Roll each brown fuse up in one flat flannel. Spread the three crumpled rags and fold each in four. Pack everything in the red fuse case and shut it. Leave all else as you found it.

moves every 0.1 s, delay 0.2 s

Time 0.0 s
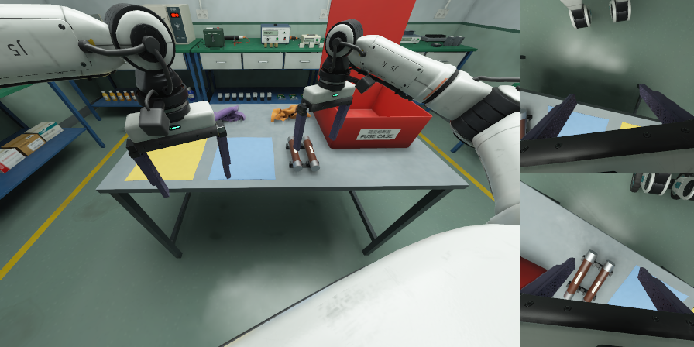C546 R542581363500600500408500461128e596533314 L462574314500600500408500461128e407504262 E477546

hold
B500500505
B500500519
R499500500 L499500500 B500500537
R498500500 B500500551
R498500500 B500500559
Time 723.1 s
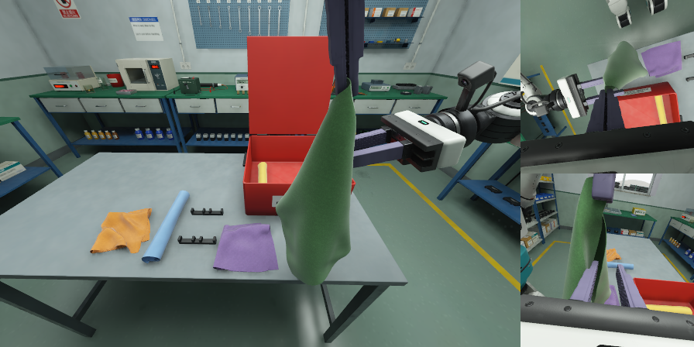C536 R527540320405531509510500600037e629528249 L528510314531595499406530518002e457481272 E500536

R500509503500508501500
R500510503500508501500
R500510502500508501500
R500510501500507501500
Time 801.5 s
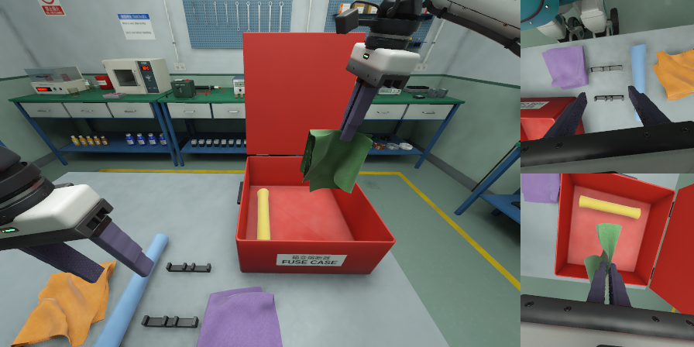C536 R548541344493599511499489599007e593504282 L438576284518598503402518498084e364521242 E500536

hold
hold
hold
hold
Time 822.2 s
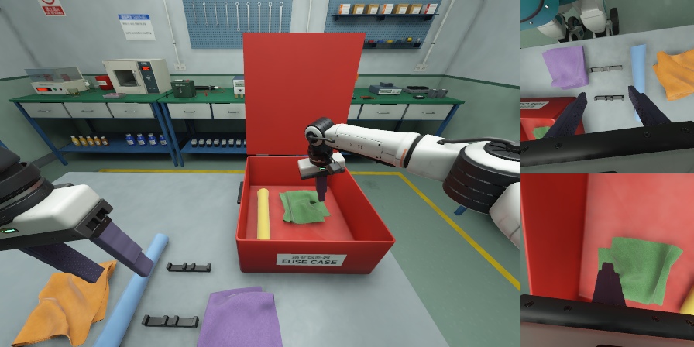C536 R555609361524597504403524501000e579534295 L438576284518598503402518498084e364521242 E500536

R511514500
R510514500500500499500
R507513500
R504512500
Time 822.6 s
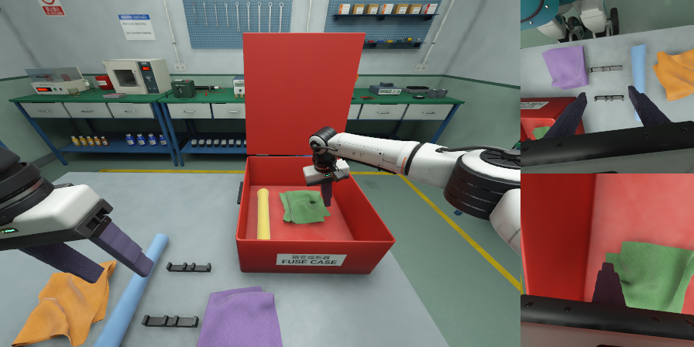C536 R561616360527596503404527501000e581537295 L438576284518598503402518498084e364521242 E500536

R502511500
R501510500
R500508500
R500507500
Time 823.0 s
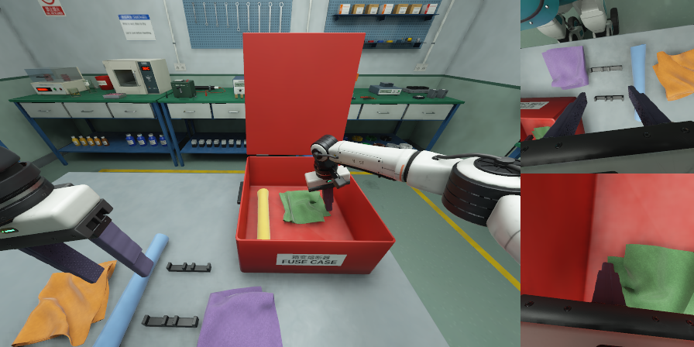C536 R562621360527596503404527501000e581540295 L438576284518598503402518498084e364521242 E500536

R500505500
R500503500
R500503500
hold
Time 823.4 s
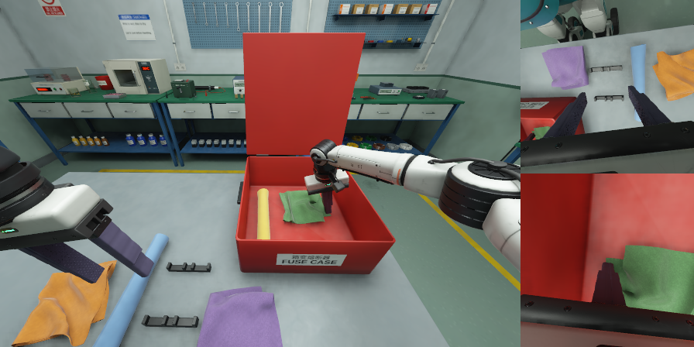C536 R563623360528596503404528501000e580541295 L438576284518598503402518498084e364521242 E500536

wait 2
R500502500
R499502499
R499502497500501500500
R499502494501502500500
R498502491501503500500
R498502489501503500500
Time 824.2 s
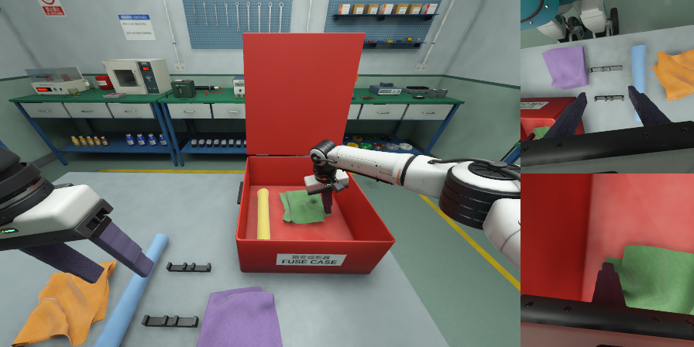C536 R562623360528596503404528502000e582540295 L438576284518598503402518498084e364521242 E500536

R497502488500504501500
R498502488500504501500
R497502489501503500500
R498502491501503500500
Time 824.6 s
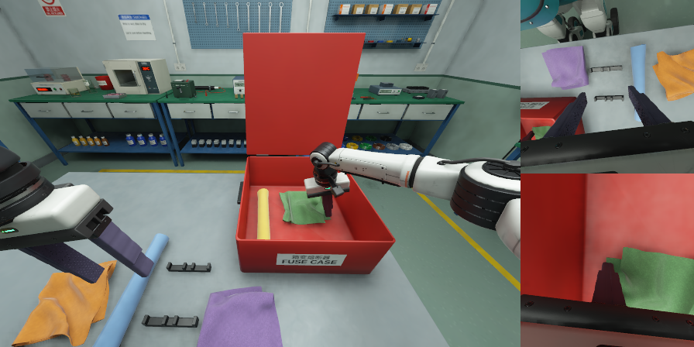C536 R561623355527596503404527508000e585540293 L438576284518598503402518498084e364521242 E500536

R499502493
R499502495499501500500
hold
hold
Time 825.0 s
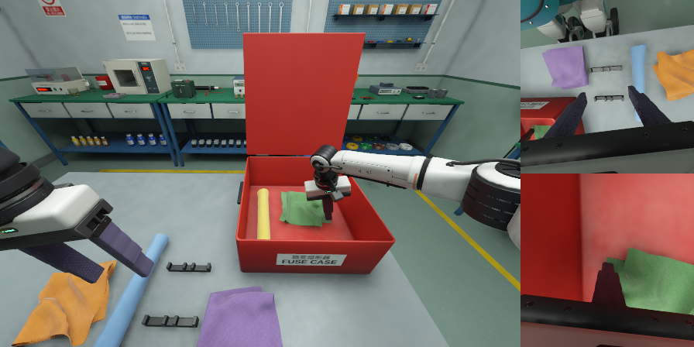C536 R561623352528596504404527511000e587539293 L438576284518598503402518498084e364521242 E500536

hold
R499499499
R499496499
R498492500
R497489501
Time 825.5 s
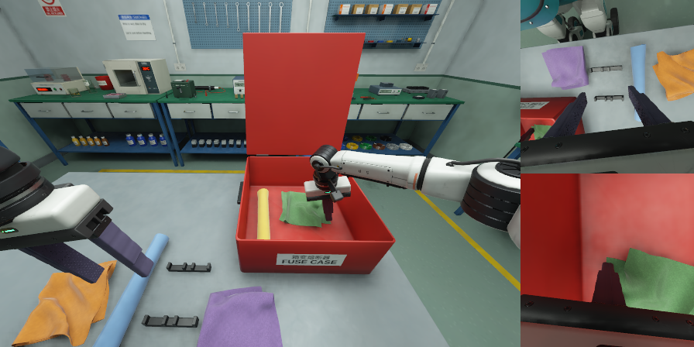C536 R560623351528596503404527511000e587539293 L438576284518598503402518498084e364521242 E500536

R495486502500500501500
R492484503501499502500
R487480504501498504500
R483477506501497506500
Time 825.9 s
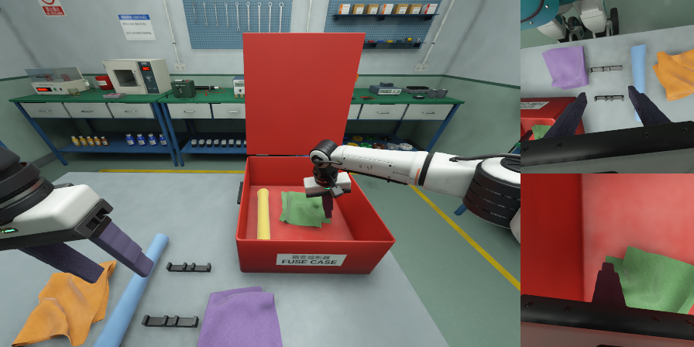C536 R559618352527596503404526511000e587536293 L438576284518598503402518498084e364521242 E500536

R480476508501496507500
R479476509502496507500
R480477509502496507500
R481478508502496506500
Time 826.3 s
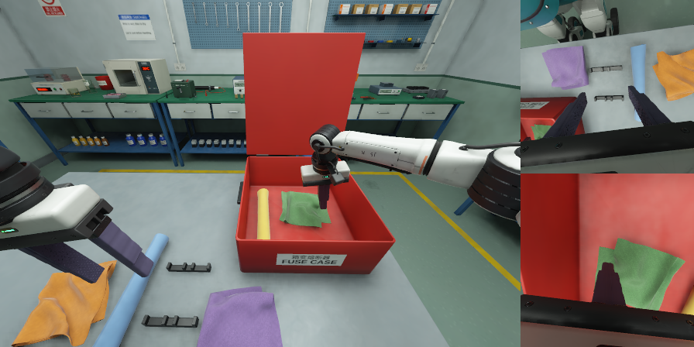C536 R551607355518598507402517506000e586532293 L438576284518598503402518498084e364521242 E500536

R484481507502497505500
R487486505501498505500
R493493503
hold
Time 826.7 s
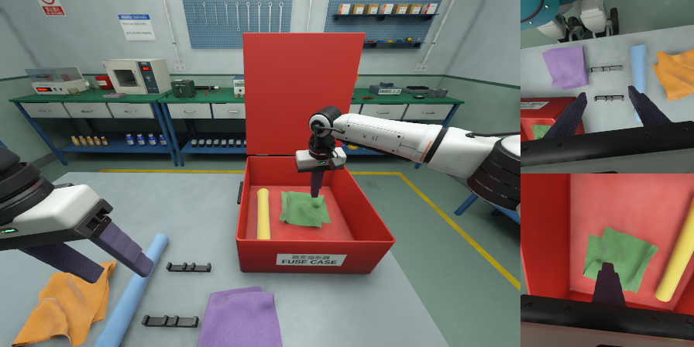C536 R543598358509599510400509502000e585529293 L438576284518598503402518498084e364521242 E500536

hold
hold
R495507496499502500500
R489515492498504499500
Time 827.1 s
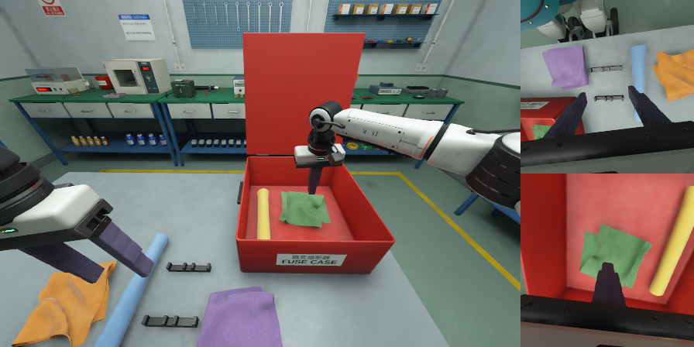C536 R542597359507599510400507501000e584529293 L438576284518598503402518498084e364521242 E500536

R484521489497505499500
R483522487497506499500e487506505
R483523487497506499500
R484523488497505499500
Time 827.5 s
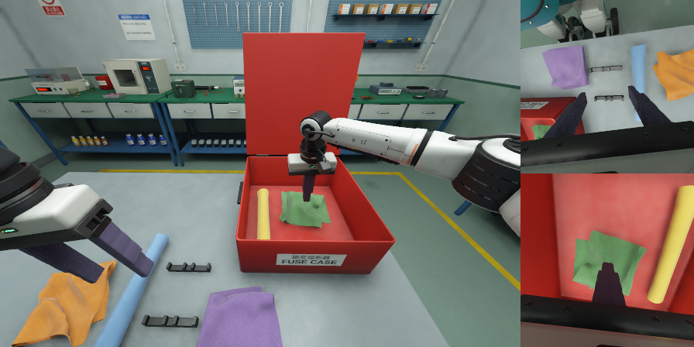C536 R536605354509599506401508508000e580532295 L438576284518598503402518498084e364521242 E500536

R488523491498504499500
R492521495499503500500
R497520497
R501519499
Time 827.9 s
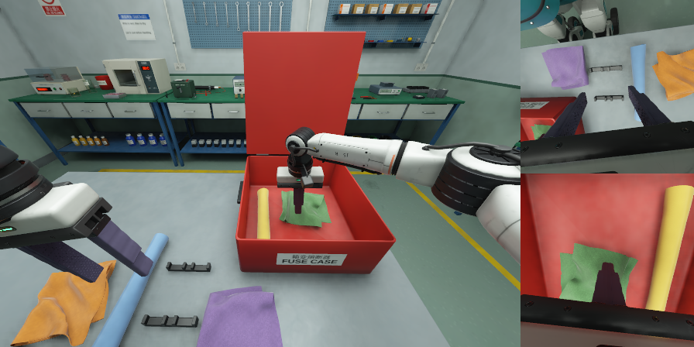C536 R530615350510599502402510514000e575536296 L438575284518598503402518498084e364521242 E500536

R503515500500500500500
R504511500
R506506500
R508502500500500499500
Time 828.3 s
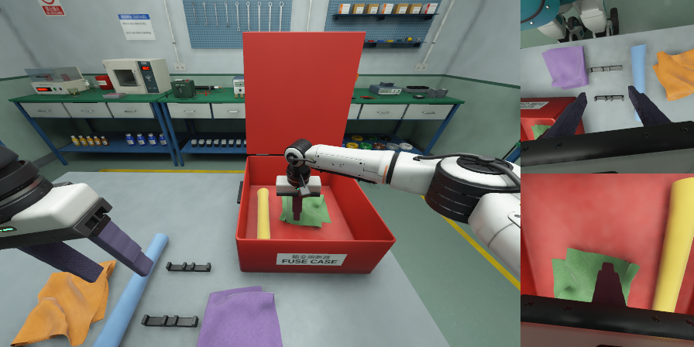C536 R531622350510599502402510515000e576540296 L438575284518598503402518498084e364521242 E500536

R511500500
R513500500500500499500
R515500500500500499500
R516500500500500499500
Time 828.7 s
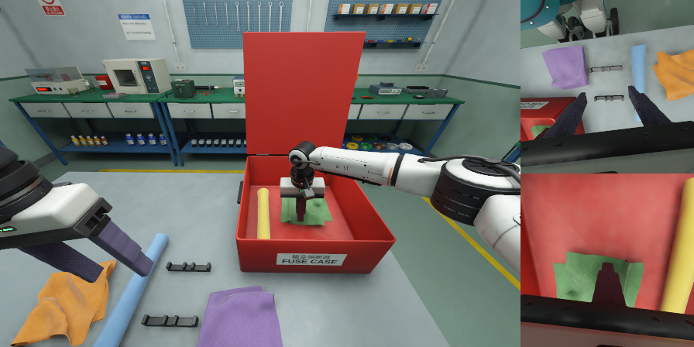C536 R536622350511599502402511515000e578540296 L438575284518598503402518498084e364521242 E500536

R516500500500500498500
R516500500
R515500500500500498500
R515500500500500498500
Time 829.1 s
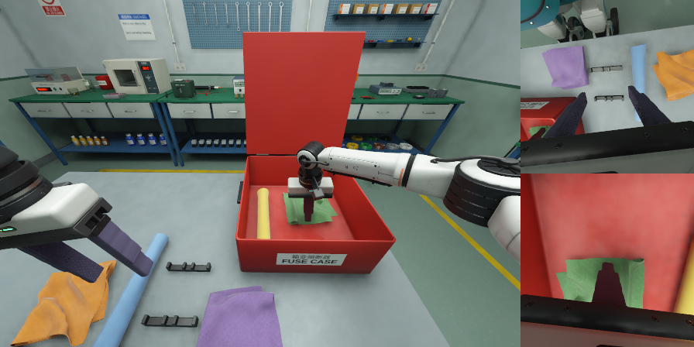C536 R543622350513599502402513515000e583539294 L438575284518598503402518498084e364521242 E500536

R516500501500500497500
R517500501500500497500
R516500501500500497500
R515500501500500497500
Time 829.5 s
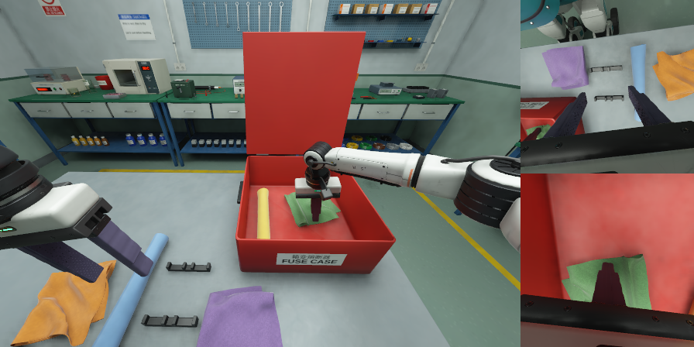C536 R550622350517598502403517515000e586539293 L438575284518598503402518498084e364521242 E500536

R514500501500500497500
R513500501500500497500
R510501501
R507500500500500499500
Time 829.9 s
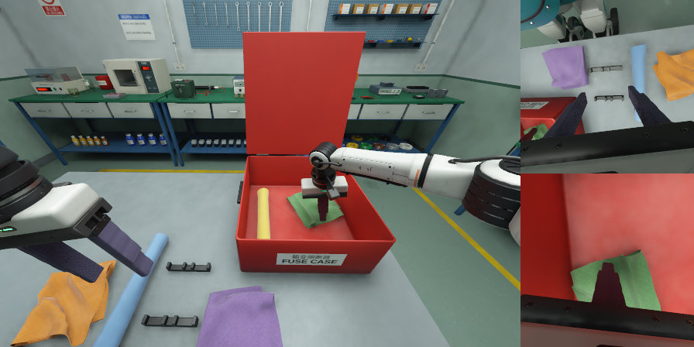C536 R556622351521598502403521515000e587538293 L438575284518598503402518498084e364521242 E500536

R505498500
R503495500
R502491500
R500488500
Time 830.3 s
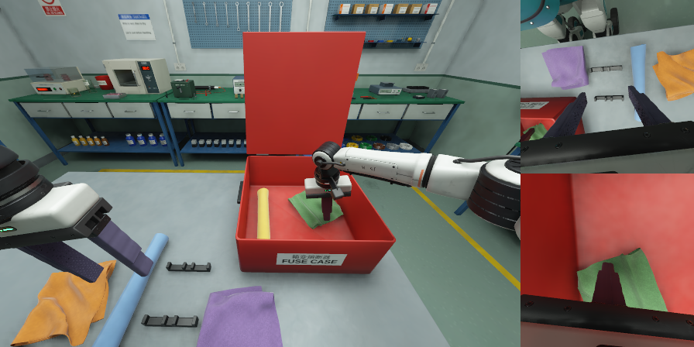C536 R558621351522597502404522515000e588538292 L438575284518598503402518498084e364521242 E500536

R497486502
R494485503500499501500
R489482505501497503500
R485479507502496504500
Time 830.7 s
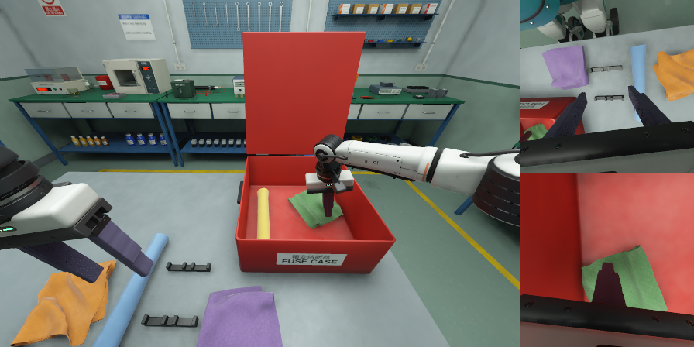C536 R557615351522598502403521514000e588535292 L438575284518598503402518498084e364521242 E500536

R481477509502495505500
R480477510502494505500
R480477510502495505500
R482479509502496505500
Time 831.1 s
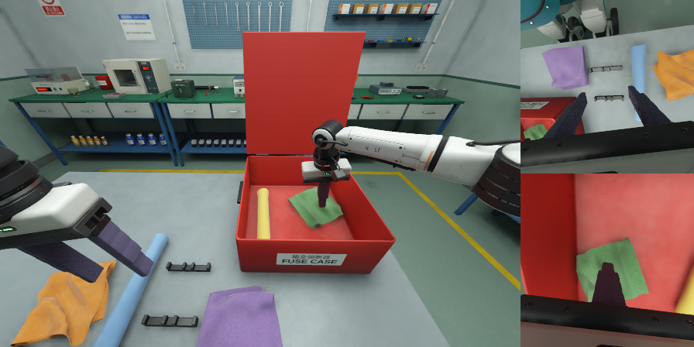C536 R549605355514599507401514507000e587531292 L438575284518598503402518498084e364521242 E500536

R484483508502496504500
R488487506502496503500
R493493503501498502500
R498498501
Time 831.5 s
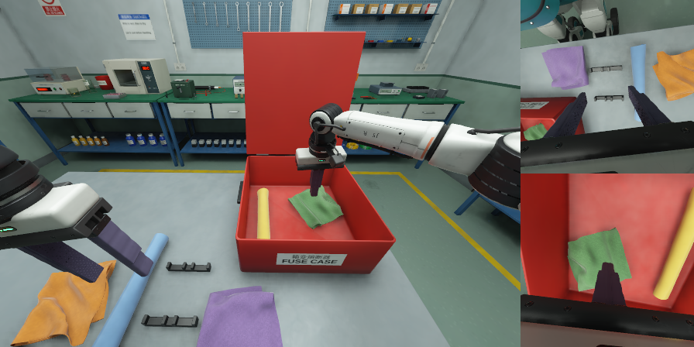C536 R543597358508599510400508501000e584528293 L438575284518598503402518498084e364521242 E500536

hold
hold
R503490496500500502500 L510506499499500501500
R505479492500500504500 L520512498498500502497
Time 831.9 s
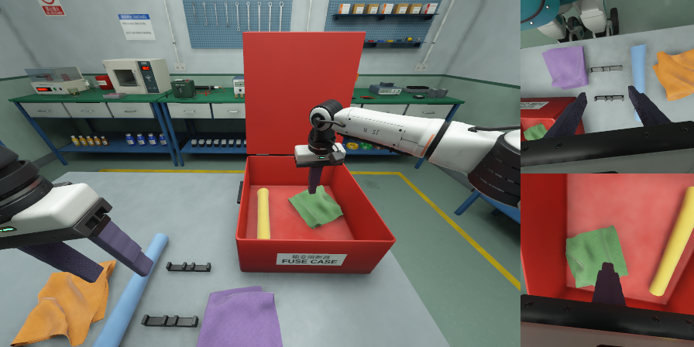C536 R542597359507599510400507501000e584528293 L438575284518598503402518498084e364521242 E500536

R508471490500500505500 L528516498497501503500
R508468488500500505500 L531518498497501503500e524478538
R508468487500500505500 L533519498497500503500e528478540
R509469486500500505500 L533519497497500503500e532483540
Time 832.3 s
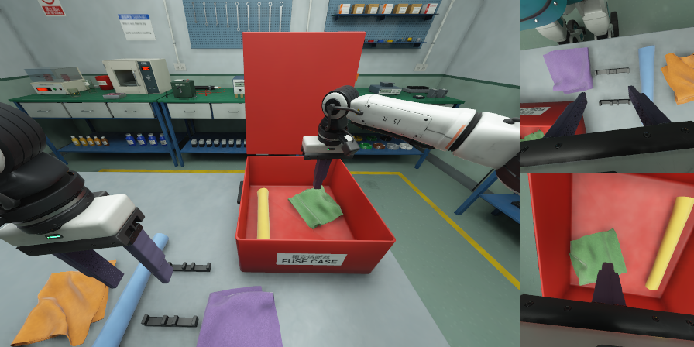C536 R545586354500599511400500501000e592524289 L449582283513599499401513498084e371514256 E500536

R510475485499500505500 L533521497497500503497e535489539
R510481485499500504510 L531521497498500503495e535493536
R512487482499501502507 L526521497498500502500e531497529
R514491479500502502508 L520521497499501501500
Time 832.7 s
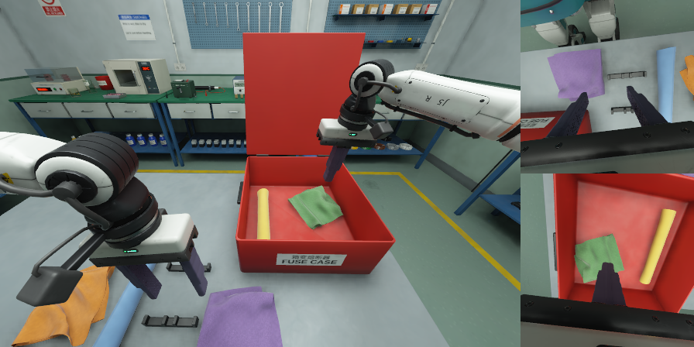C536 R549574348493599511400493501000e600521283 L463592281506600494400506498076e387508273 E500536

R517494476500504502500 L515522494500501501500
R520494474499505502506 L513523492502500501500
R522494471499506502500e525499475 L510525490503500501500
R523495469499507502504e526499471 L509526489503501500497
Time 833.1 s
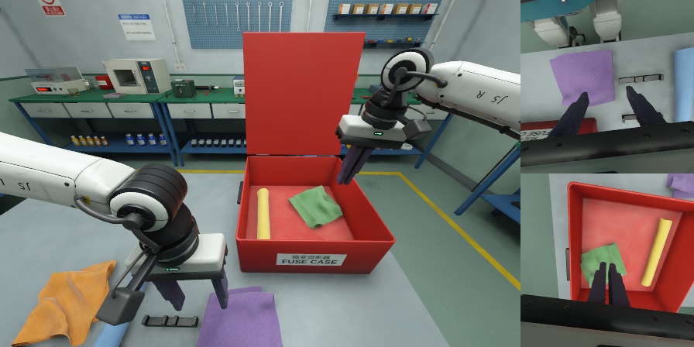C536 R556571338491599512401490506010e611521275 L471602279504600494400504498076e398509282 E500536

R525496468499509502500 L508526488503502500497
R526496466498510503503 L507524488503502501500
R526496466499510503500 L506520490503501501500
R527497466499510502503 L505516492
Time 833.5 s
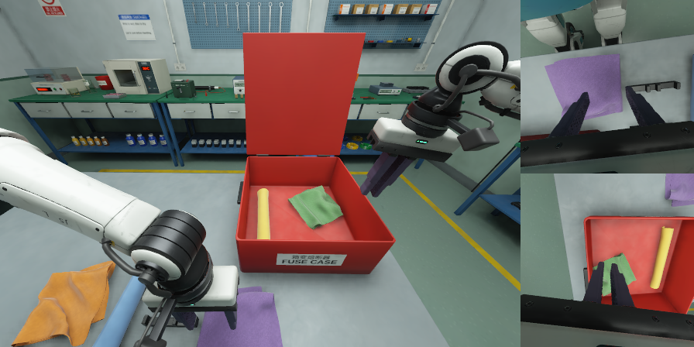C536 R567569323489599512403487519017e623522261 L474613274502600498400502501073e407512289 E500536

R526497466498510502500 L502516495
R525497467498510502503 L500517498e507509505
R524497469499510502500 L500516500
R523498471499509502504 L500514500
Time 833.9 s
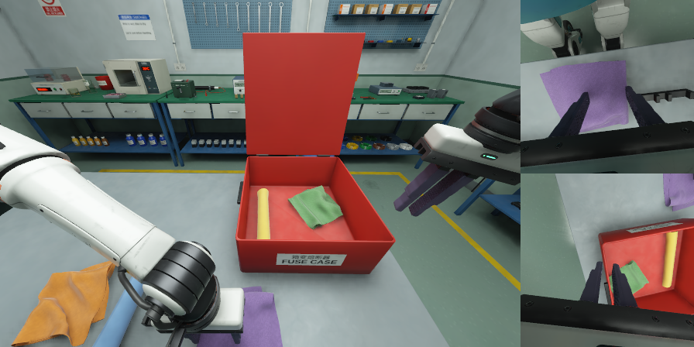C536 R579567308488598514408483534023e631527244 L475621271502600499400502501073e412517292 E500536

R521498473498508501500 L499511501
R519498476498507501503 L500506501
R515498480499506501500 L500502501501500500500
R512499484499505501500 L500502501
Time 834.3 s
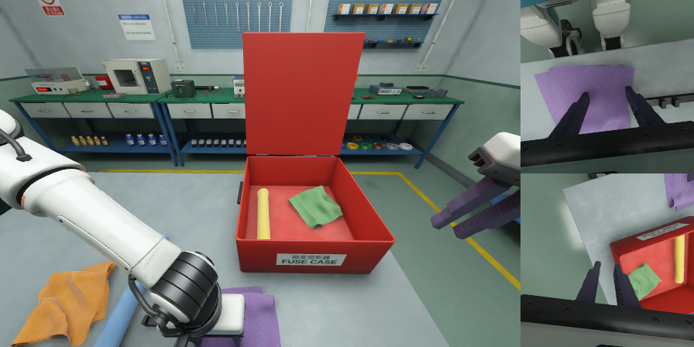C536 R588566296487598514413481546030e634532230 L475625271502600499400502501073e413520293 E500536

R507499492
hold
hold
hold
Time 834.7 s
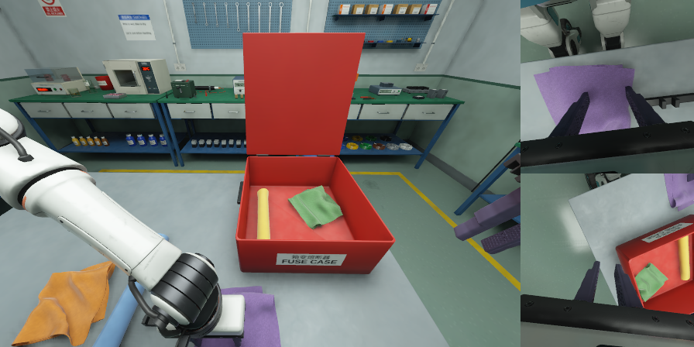C536 R591566292486598514416481550030e635534225 L475625272502600500400502501073e413520294 E500536

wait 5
L500502501500500500494
hold
L500502501500500500494
hold
hold
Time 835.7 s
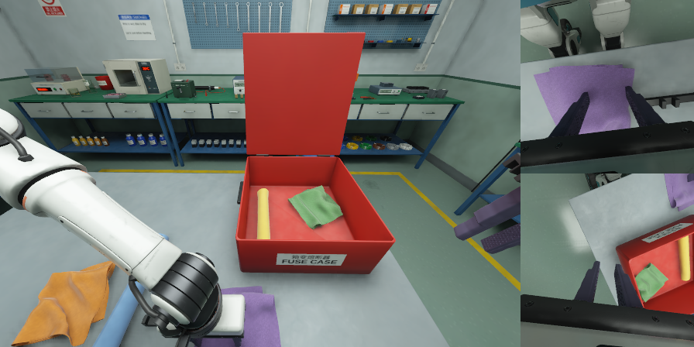C536 R591566292486598514415481550030e635534225 L475625271502600500400502501073e413520294 E500536

hold
L500502500500500500495
L501502500
L502502500500500500494
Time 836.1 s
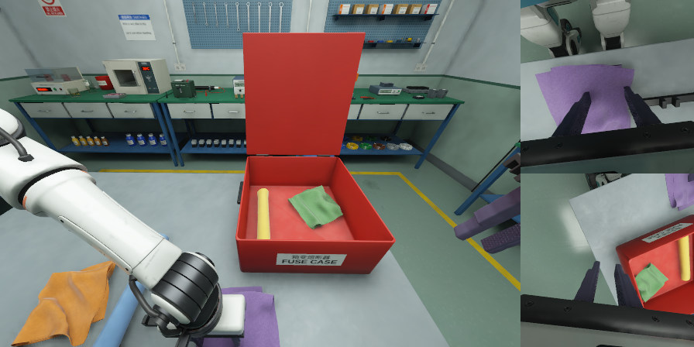C536 R591566292486598514415481550030e635534225 L476625272502600500400502501063e413520294 E500536

L503502500
L503502501500500499493
L504502501
L503502500500500500494
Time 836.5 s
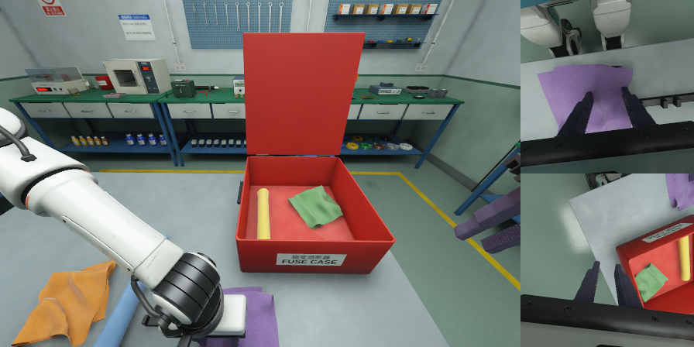C536 R591566292486598514415481550030e635534225 L477625272502600500400502501051e414520294 E500536

L504502500
L504502500500500499493
L504502500
L504502500
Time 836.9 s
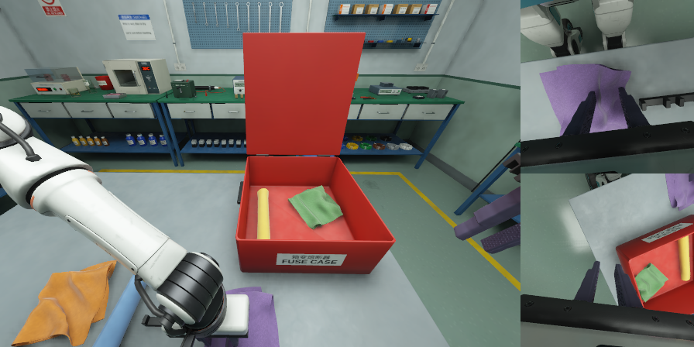C536 R591566292486598514415481550030e635534225 L478625272502600500400502501040e415520294 E500536

L505502500
hold
hold
L501502500500500499500
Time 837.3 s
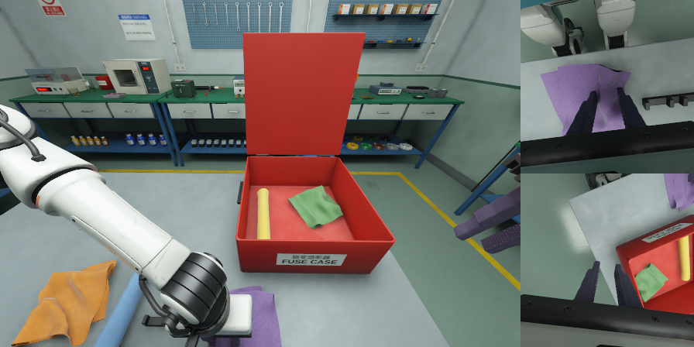C536 R591566292486598514415481550030e635534225 L479625272503600500400503501040e416520295 E500536

hold
hold
hold
L501502500500500500493
hold
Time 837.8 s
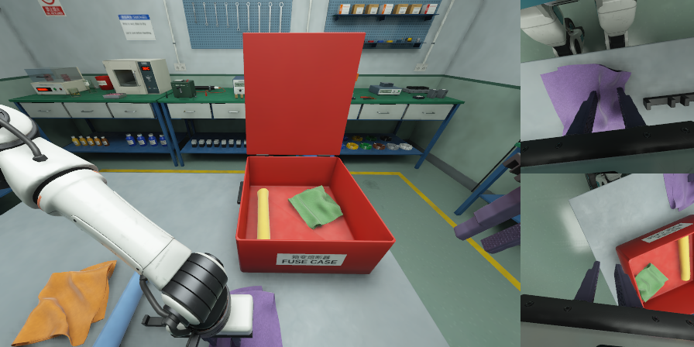C536 R591566292486598514415481550030e635534225 L479625272503600500400503501040e416520295 E500536

hold
hold
L501502500500500499493
L502502500
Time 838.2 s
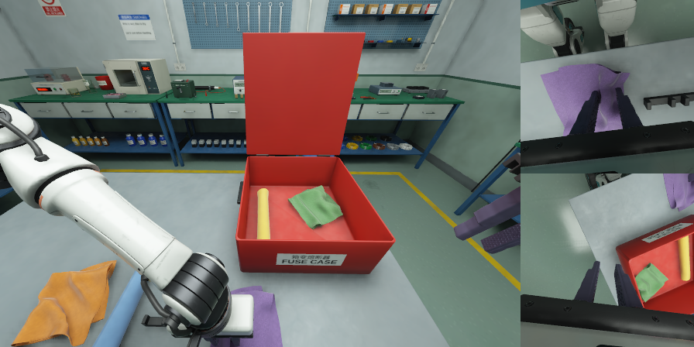C536 R591566292486598514415481550030e635534225 L480625272503600500400503501034e417520295 E500536

L503502500499500499493
L504502500
L504502500500499498493
L505502500
